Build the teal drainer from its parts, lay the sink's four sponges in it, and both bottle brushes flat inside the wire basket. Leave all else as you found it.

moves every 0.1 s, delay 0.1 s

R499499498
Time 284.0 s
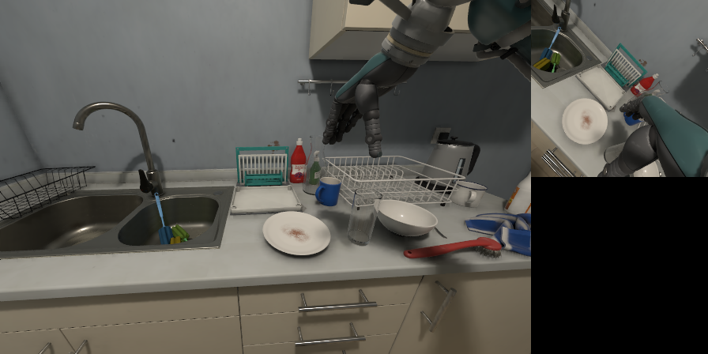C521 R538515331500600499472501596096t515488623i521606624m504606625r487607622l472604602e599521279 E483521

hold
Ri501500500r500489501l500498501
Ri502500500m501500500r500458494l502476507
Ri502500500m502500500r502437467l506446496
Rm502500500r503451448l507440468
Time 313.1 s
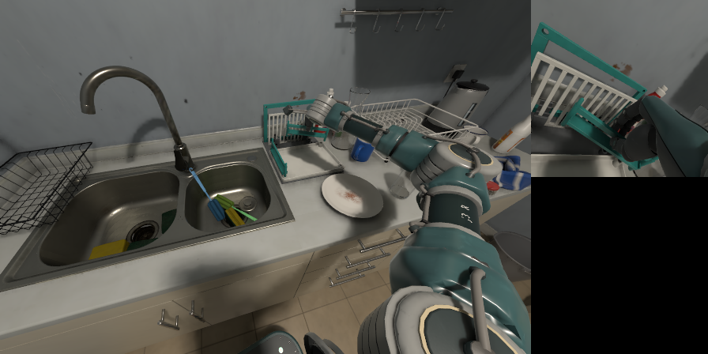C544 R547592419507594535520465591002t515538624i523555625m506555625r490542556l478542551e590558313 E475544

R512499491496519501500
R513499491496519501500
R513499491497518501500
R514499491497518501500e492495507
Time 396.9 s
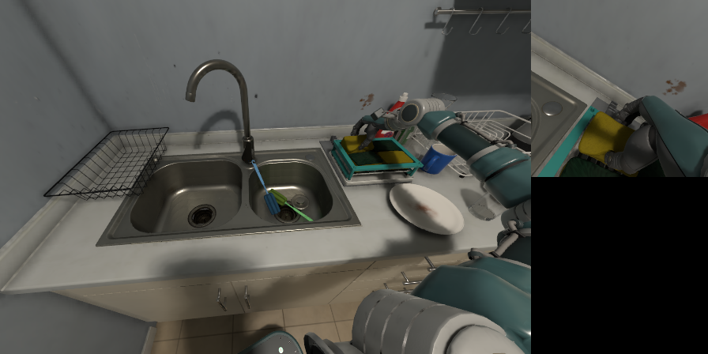C544 R590594396485598516491483598041t514515625i524571626m507571626r490540563l479540557e612558283 E475544

R500506496t501490500i500517500m500517500
Rt501488499i500518499m500517499r500500502l500500502
Rt500489499i499514499m500514499r500500502
Rt500492499i499506499m500506499l500499501
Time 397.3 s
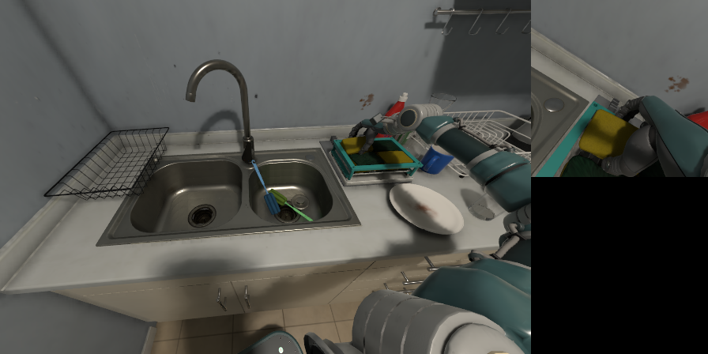C544 R590597395485598516491482598070t515505625i524590626m506589626r490540565l479540559e612558282 E475544

Rt500494499i500501500
Rt500495499m500499500
hold
hold
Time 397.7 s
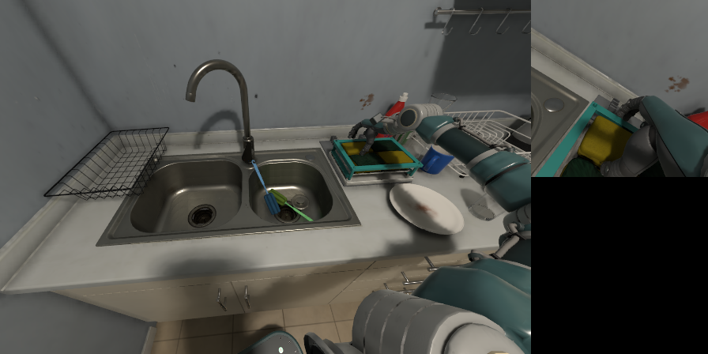C544 R590597395485598516491483598077t515500624i524593625m506593625r490540566l478539560e612558282 E475544

R499492498
R499483498500499499500
R497476498500496498500t500498500
R495473497500493497500t500501501
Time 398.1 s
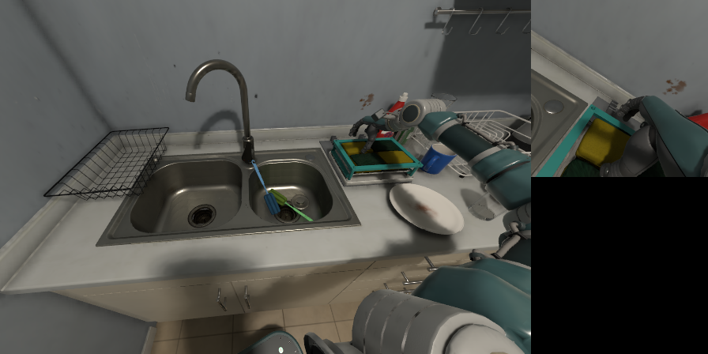C544 R590593395485598516490483598080t515498624i524593625m506592625r490540566l478539560e612558282 E475544

R486478494500488496500t500503501
R477485490501484494500t500505500i500498500m500497500
R471496488501482493500t500505500i500495500m500495500
R471505486501482493500t500504500m500495500
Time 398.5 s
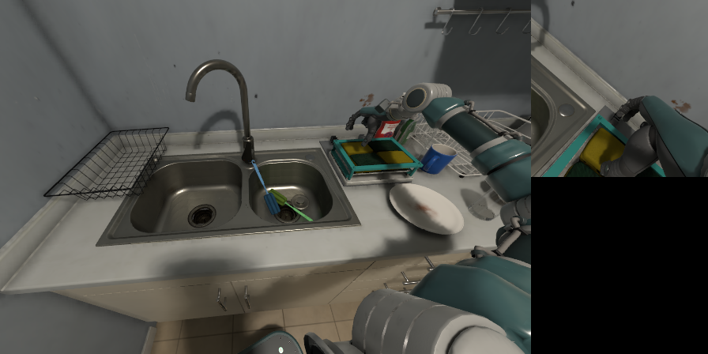C544 R584585393490598514471484594074t515502624i524591625m506591625r490540566l478539560e612557284 E475544

R470510486501482494500t500505500i500495500m500496500
R470511486502483494500t500503500i500499500m500499500
R470512487502483494500t500507500i500497500m500497500r500500498l501500499
R471512486502482494500t500501500i500499500m500499500r499500500l501500500
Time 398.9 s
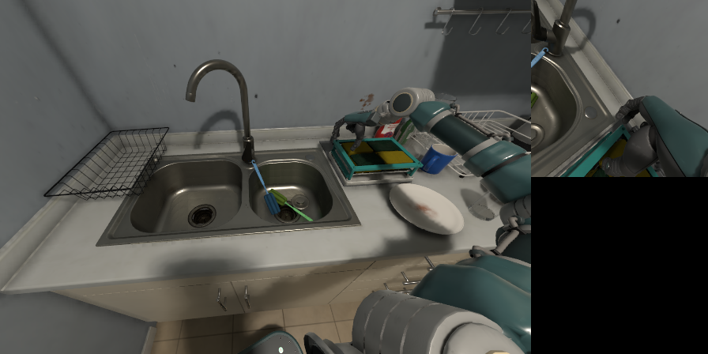C544 R572589388496599514447486583065t515507624i524587625m506586625r490540566l478539560e611557284 E475544

R471511486503482494500t500505500i500497500m500497500r500500499l500500499
R471511486503482495500t500499500i500499500m500501500r500500501l500500501
R470511486504482495500i500501500m500501500
R470512486504482495500i500501500m500501500
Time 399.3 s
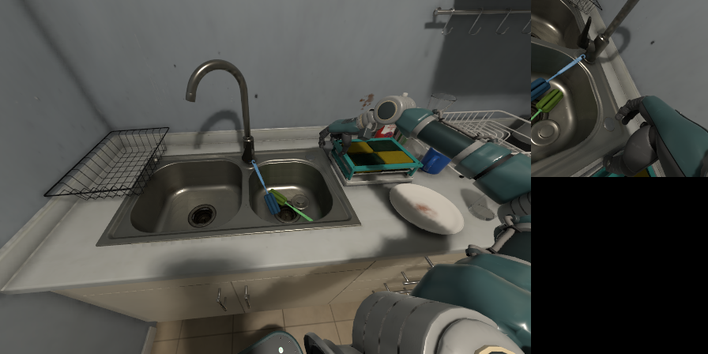C544 R560594383500599517426489566060t515510624i524584625m506585625r490540566l479539559e611556285 E475544

R471512486505482495500
R471512486505483496500
R471511486505483496500
R471511485505482496500
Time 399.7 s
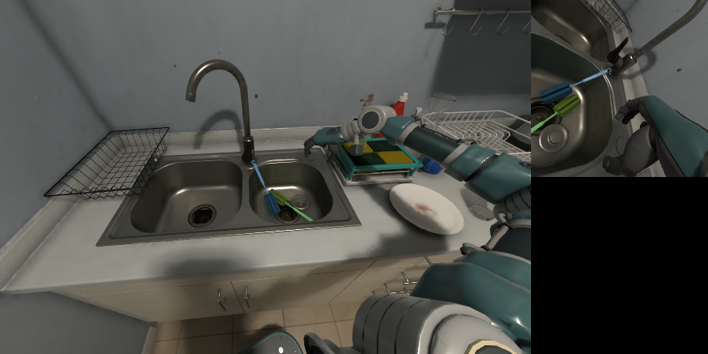C544 R548600378502597524411490544062t515508624i524585625m506585625r490540566l479539560e610556287 E475544

R471512485505482496500
R472512486506482497500
R472512486506482498500
R472512486506482498500
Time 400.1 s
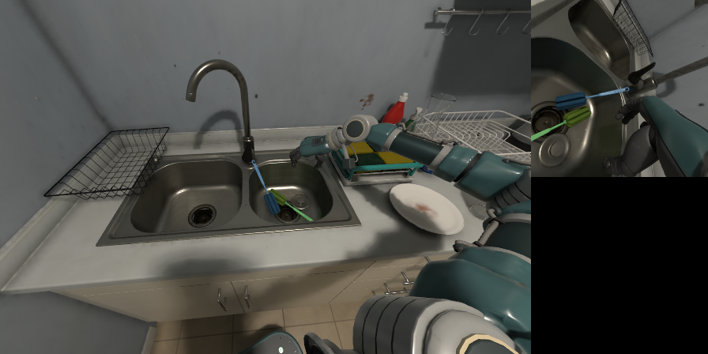C544 R538604374500595531403493522062t515508624i524585625m506585625r490540566l479539560e609555290 E475544

R472512486506483498500
R472512486507483498500
R472512485507482499500
R473512486507482500500
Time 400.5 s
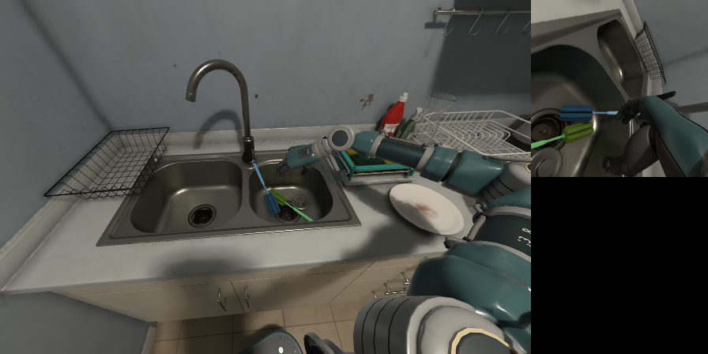C544 R524610368493591540400496493062t515508624i524585625m506585625r490540566l479539560e606554294 E475544

R474514487506482500500
R476518488506482500500
R480524490507482501500
R486528492507483501500
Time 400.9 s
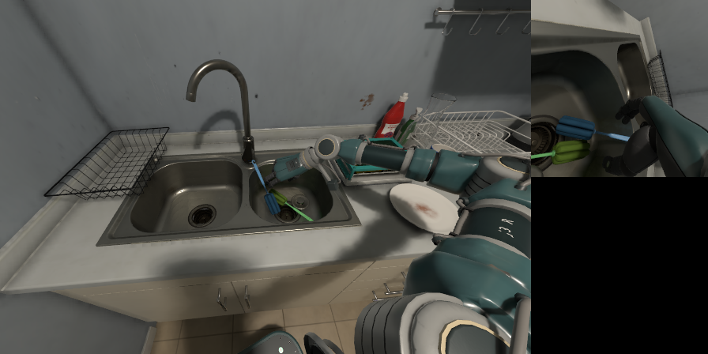C544 R514617364482588545406498467062t515508624i524585625m506585625r490540566l479539560e603555299 E475544

R493530495507483502500
R497531497506483502500
R499528498504488501500
R499523498
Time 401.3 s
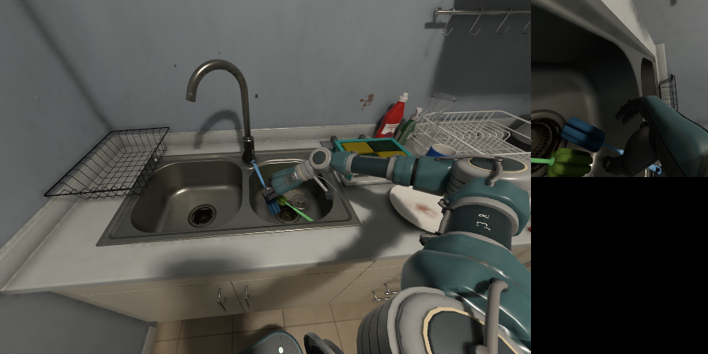C544 R511628363471583547415499448062t515508624i524585625m506585625r490540566l479539560e599558303 E475544

R500513498501499500500e494492508
hold
hold
R500500498
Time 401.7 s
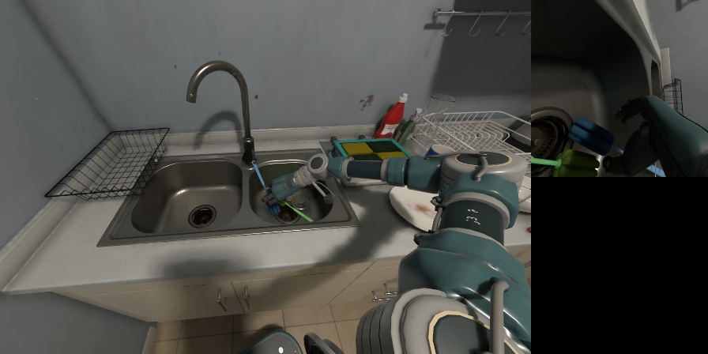C544 R510635363468582547417500444062t515508624i524585625m506585625r490540566l479539560e597558306 E475544

hold
hold
hold
R500499500
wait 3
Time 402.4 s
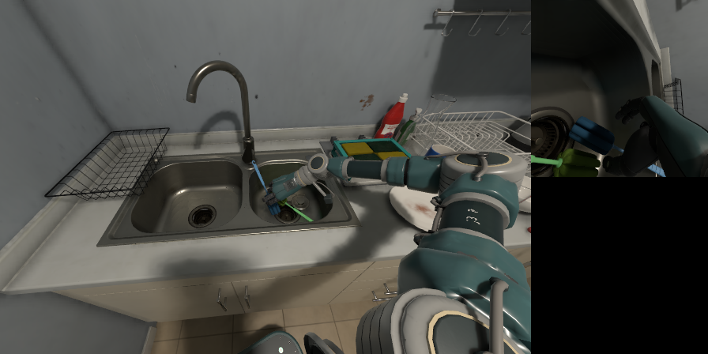C544 R511635363468582547417500444062t515508624i524585625m506585625r490540566l479539560e597558306 E475544

R496507502
R493515505
R492519508
R493518508
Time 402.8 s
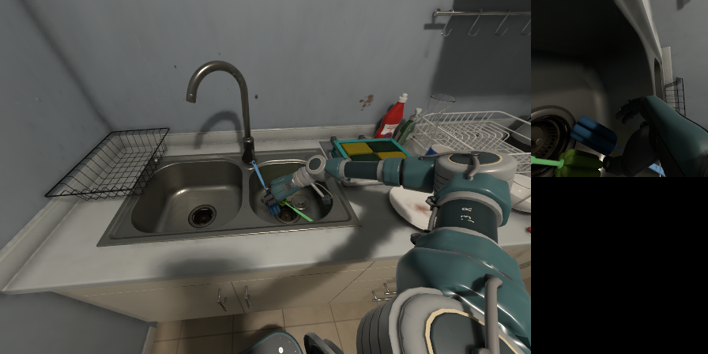C544 R509638364468582547417500444062t515508624i524585625m506585625r490540566l479539560e595559308 E475544

R494516507
R494513505t500503500i500497500m500497500
R495509504t500508500i500492500m500492500e495512503
R497507502t500512500i500488500m500488500
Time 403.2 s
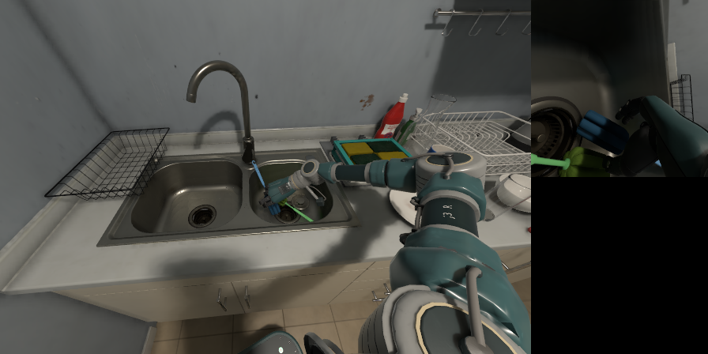C544 R507645367468582547417500444062t515508624i524585625m506585625r490540566l479539560e591563312 E475544

R499504500t500511500i500488500m500488500
Rt500510500i500488500m500488500
Rt500510500i500487500m500488500
Rt500511500i500486500m500487500
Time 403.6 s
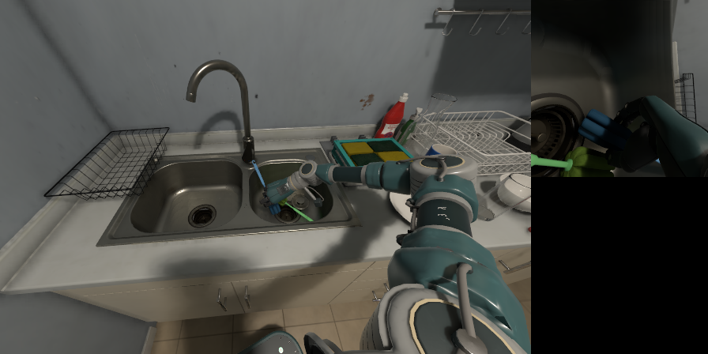C544 R506647368468582547417500444039t515519625i524573626m506572626r490540566l479539560e590565312 E475544

Rt501506499i499495499m500496499l500500499
Rt501517496i498490497m500491496r500500497l500500498
Rt502526493i498487496m499488495l501500497
Rt502526493i498486496m499487495r500500497
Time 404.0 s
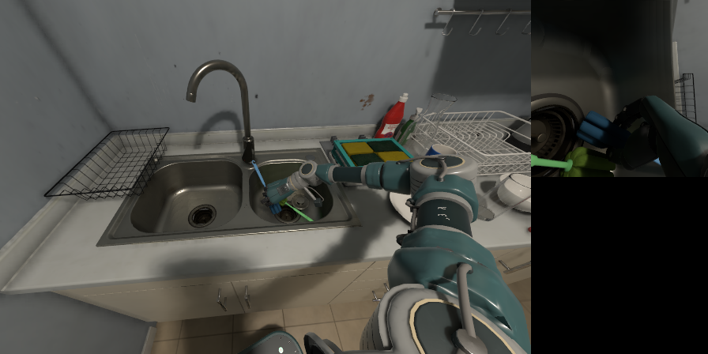C544 R506647368468582547417500444026t515523625i524564626m507564626r490540566l479539559e590565312 E475544

Rm499490496r500500497l501501497
Rt502519494r500500497
Rr500500497l500500498
Rm500491496r500500497l500500498
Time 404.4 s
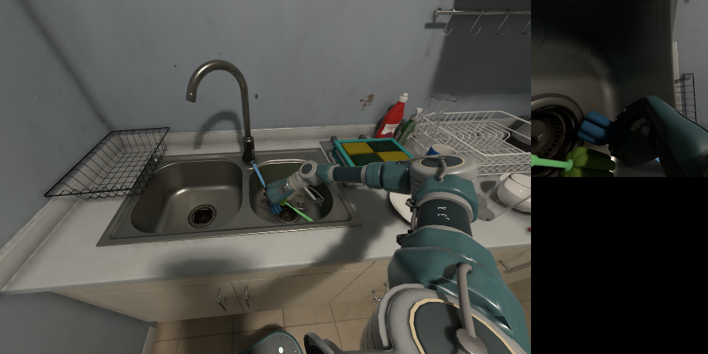C544 R506647368468582547417500444014t515531624i523560625m506559625r490540562l479539556e590565312 E475544

R500498499i499489496l500500498
R501494497t502518494r500501497l500501498
R503489494l500501498
R506481490499501500500
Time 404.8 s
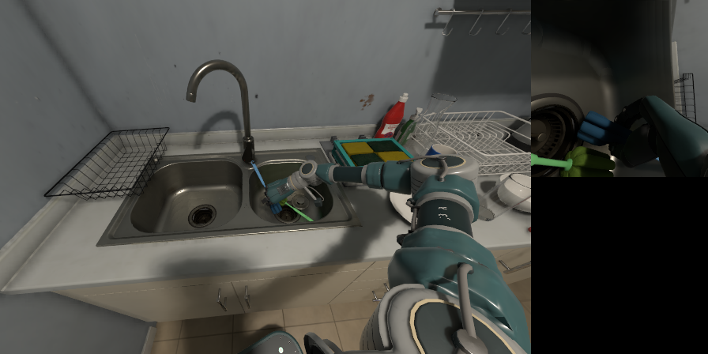C544 R506646368468582547417500444013t515532624i524560625m507559625r490540558l479540553e590564312 E475544

R508475487498503499500r499501499l500501499
R509467484494507496500
R510462482491511494500r500501499l500501499
R510459481489514494500r500502499
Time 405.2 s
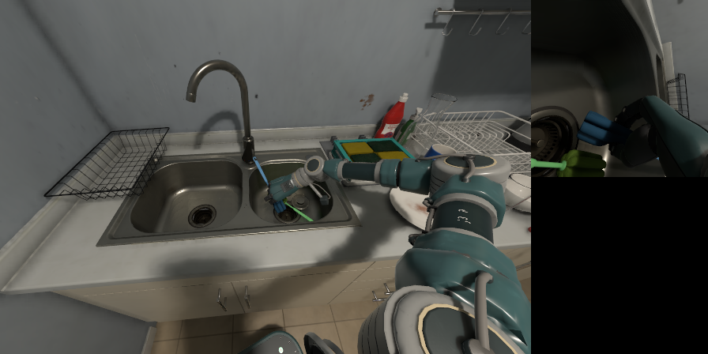C544 R509639364471584546415500447013t515532624i524559625m507559625r490541557l478541551e596559307 E475544

R509459480489515495500
R507459478488515495500
R505460476488514496500
R503461475488514496500
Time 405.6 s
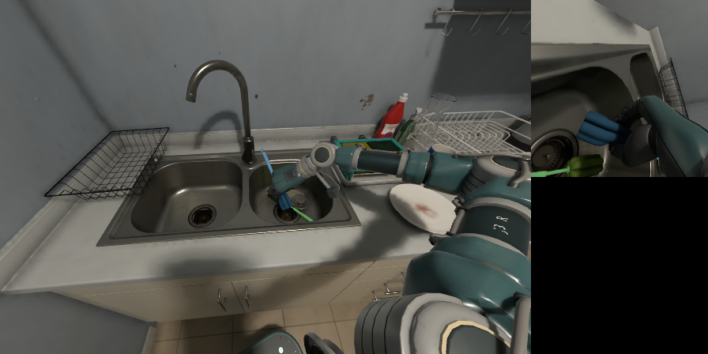C544 R514622356485592537407500464013t515532624i524559625m507559625r490543556l478542551e603555299 E475544

R502462474487514497500
R501462474487515498500
R501462474487515498500
R501462474487514498500
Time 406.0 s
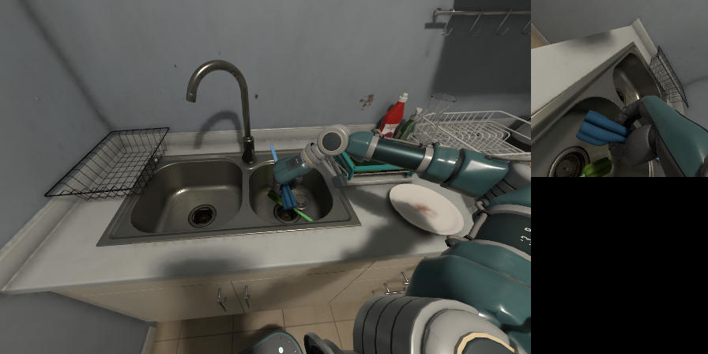C544 R515604344496598520401499486013t515532624i524559625m507559625r490543556l478542551e606554294 E475544

R501463474488514499500
R501469473488514500500
R501477474489512501500
R501487483493508501500
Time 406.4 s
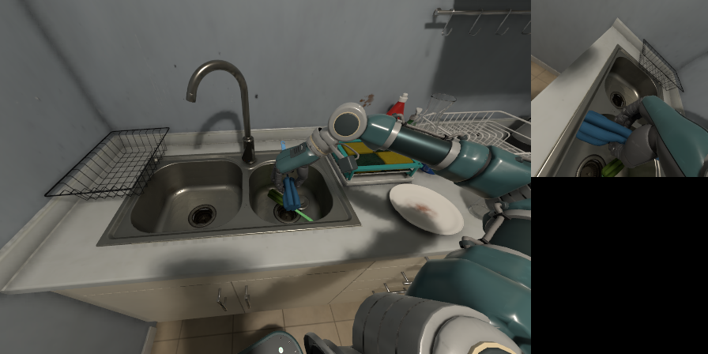C544 R516590333500600503400500507013t515532624i524559625m507559625r490543556l478542551e608553291 E475544

R500495493497503500500
hold
hold
hold
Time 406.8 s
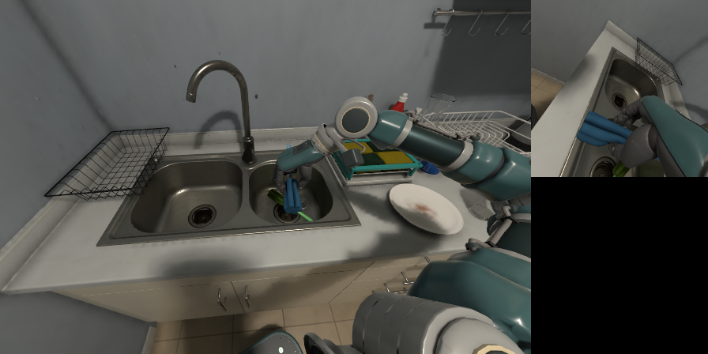C544 R516587329499600496401500514013t515532624i524559625m507559625r490543556l478542551e609554289 E475544

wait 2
B502505502
B507514506
B512526510
B517536514
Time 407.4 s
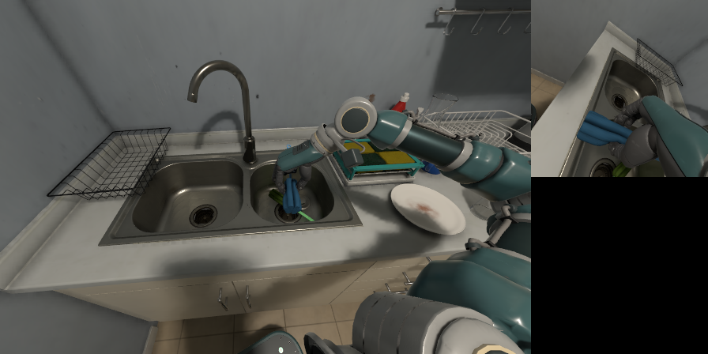C544 R516587329499600496401499513013t515532624i524559625m507559625r490543556l478542551e607554290 E475544

B521545517
B524551520
B526557522
B527561524
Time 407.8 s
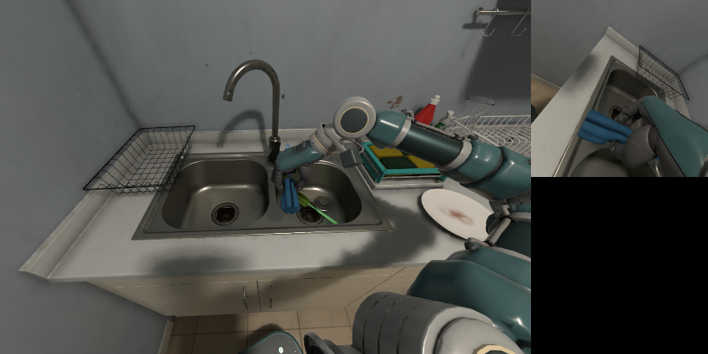C544 R516587329499600496401500513013t515532624i524559625m507559625r490543556l478542551e605553291 E475544

B528563524
B528563524
B528561524
B526558523
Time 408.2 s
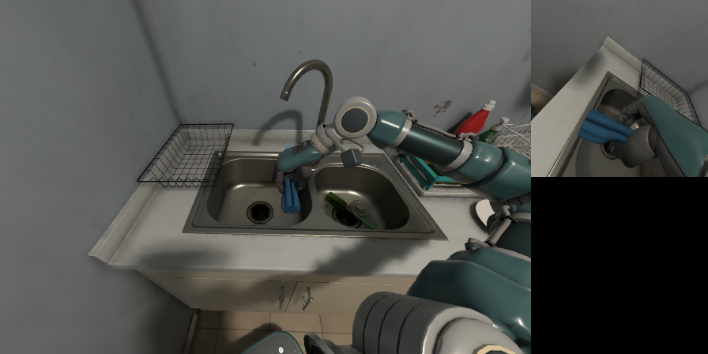C544 R516587329499600496401500513013t515532624i524559625m507559625r490543556l478542551e605554290 E475544

B524552521
B521545517
B517537514
B513528511
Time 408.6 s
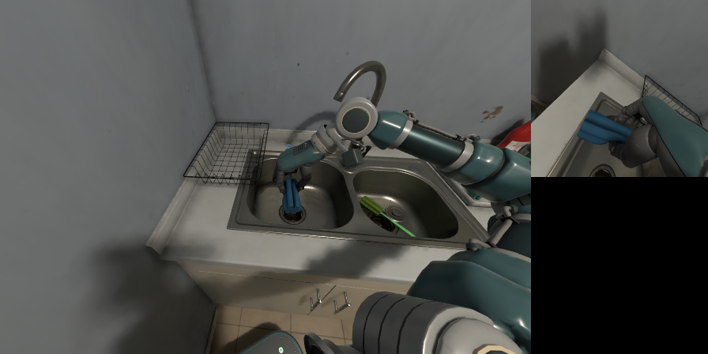C544 R517587329499600496401500513013t515532624i524559625m507559625r490543556l478542551e610554289 E475544

B508517507
B504507503
hold
hold
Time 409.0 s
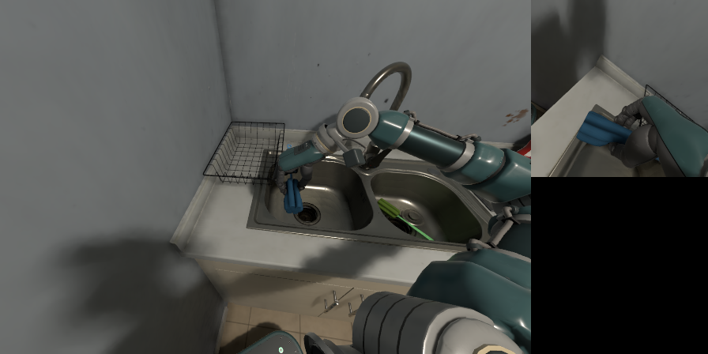C544 R517587329499600496401500513013t515532624i524559625m507559625r490543556l478542551e611554289 E475544

hold
hold
hold
hold
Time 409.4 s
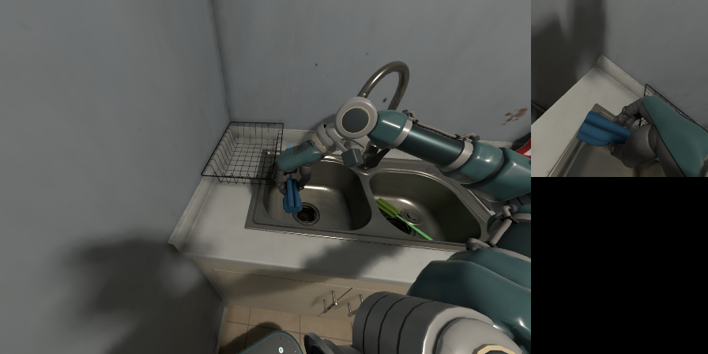C544 R516587329499600496401500513013t515532624i524559625m507559625r490543556l478542551e609554289 E475544

hold
hold
R485496516499501500500
R471493534498502500500
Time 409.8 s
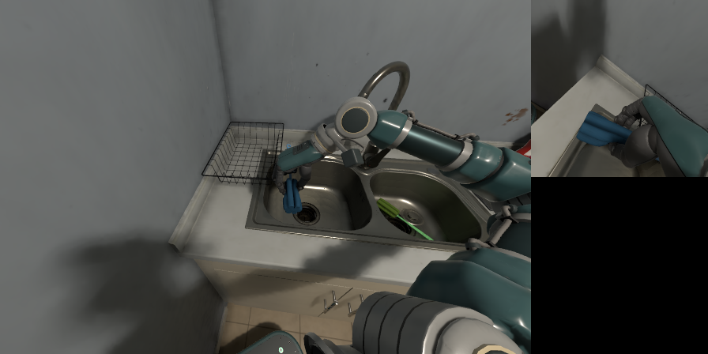C544 R516587329499600496401500513013t515532624i524559625m507559625r490543556l478542551e609554289 E475544

R463492545497503500500
R464492544497503500500
R465492543498503500500e464484535
R465492542498503500500e461486533
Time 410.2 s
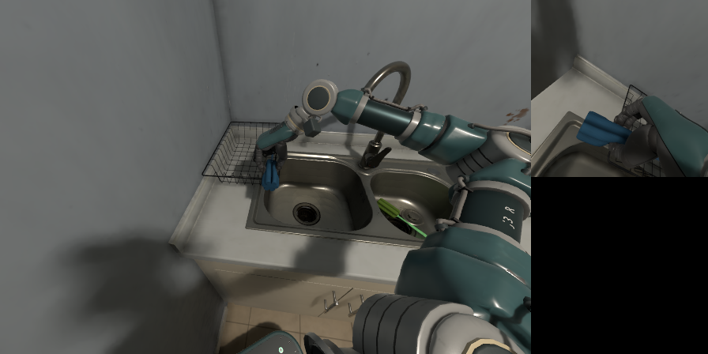C544 R502584348499600491401501517013t515532624i524559625m507559625r490543556l478542551e597547306 E475544

R465491543498503501500e459487530
R465493543498503501500e457490528
R465492543499503500500
R465492542498503500500
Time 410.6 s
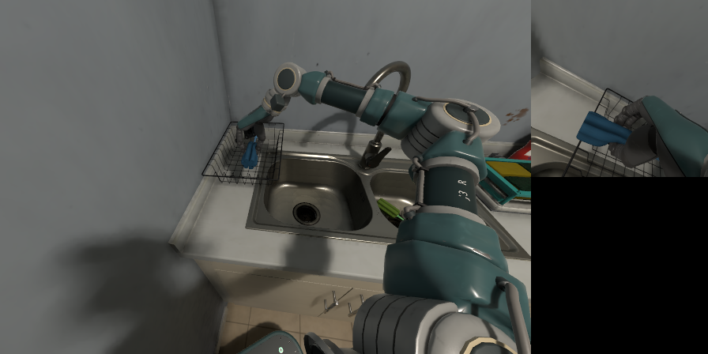C544 R488581366498599488402501521013t515532624i524559625m507559625r490543556l478542551e580541319 E475544

R466494541498503501500
R468496538498502501500e448499517
R476502529499502500500
R484507518
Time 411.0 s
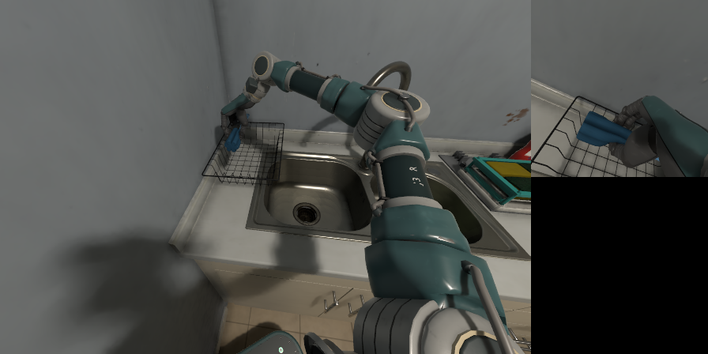C544 R474579383497599484403501524013t515532624i524559625m507559625r490543556l478542551e559540328 E475544

R494507508500501500500
hold
R500500499
hold
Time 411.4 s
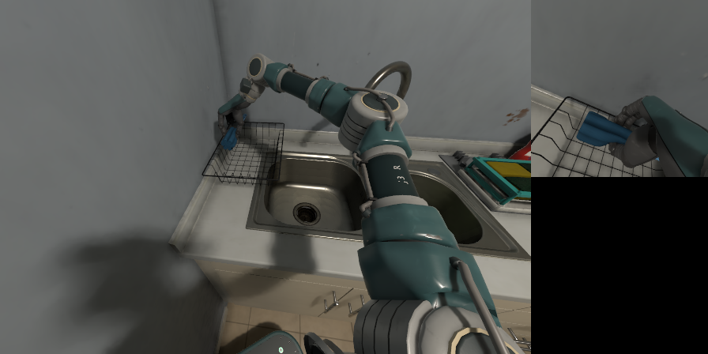C544 R472581387497599483403501525013t515532624i524559625m507559625r490543556l478542551e551541330 E475544

R499499498501500500500
hold
R500499498
hold
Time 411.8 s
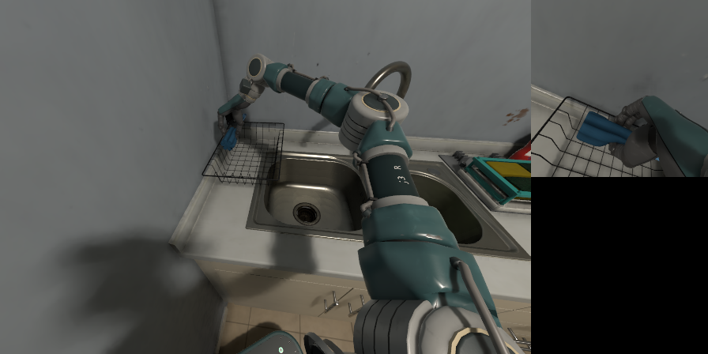C544 R472581387497599484403501525013t515532624i524559625m507559625r490543556l478542551e551541330 E475544

R500504498
R502520498
R503537498
R505546497e506519502
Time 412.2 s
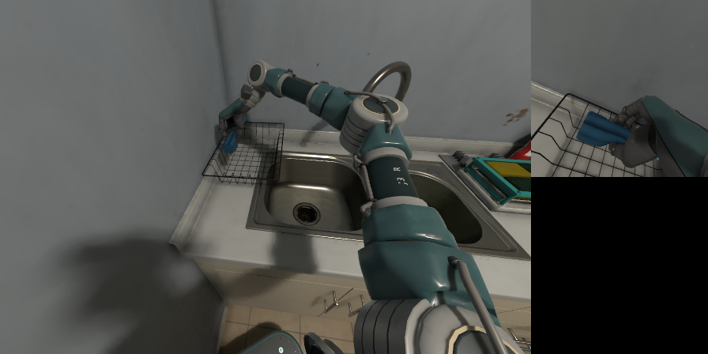C544 R473587387497599484403501526013t515532624i524559625m507559625r490543556l478542551e552543331 E475544

R504545497
R502540497
R500535498
R500529498
